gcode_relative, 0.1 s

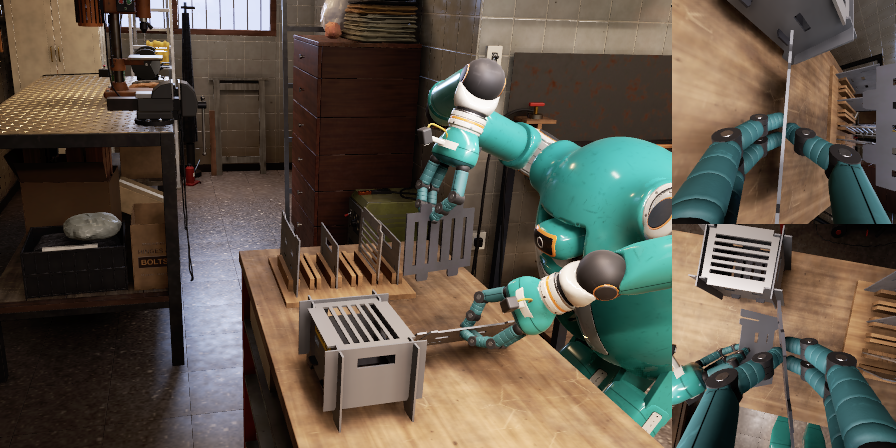R 514 158 238, 34 11 -93, 24 -97 -2, 0, tips 0 -7 144, 12 6 146, -12 6 146. L 476 262 70, 54 -58 -62, 8 -69 72, 0, tips 0 7 144, 12 -6 146, -12 -6 146. Base. Camera 952 1127 571, -25 -91 -32, -97 26 3

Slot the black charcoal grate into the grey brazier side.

T1 G91 G1 X-2.9 Y9.3 Z-10.3 A0.2 B0.3 C-3.0 S0.2
T2 M100 (middle) 0.0 1.3 -1.4
